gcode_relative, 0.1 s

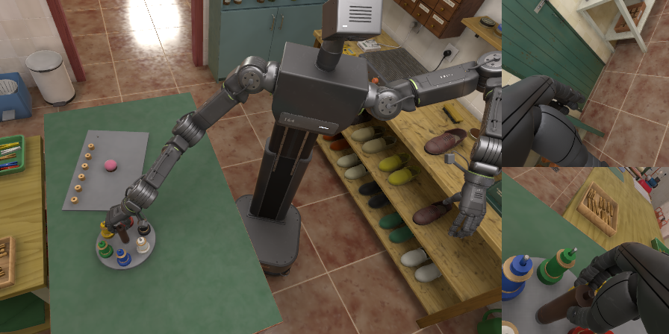R 500 -539 119, 1 1 -100, 38 -93 0, 20, tips 12 24 104, 20 56 106, 4 57 105, -8 34 48, -18 34 44. L 394 410 443, 0 0 -100, -100 0 0, 81, tips 13 10 103, 18 -89 104, 3 -90 105, -11 -90 102, -24 -88 86. Base. Camera 920 -145 1156, -61 -1 -79, -18 98 12

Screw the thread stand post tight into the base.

T1 G91 G1 X0.0 Y0.0 Z0.0 A0.0 B0.0 C0.0 S5.3
T1 M100 (little) -0.3 1.0 -0.9
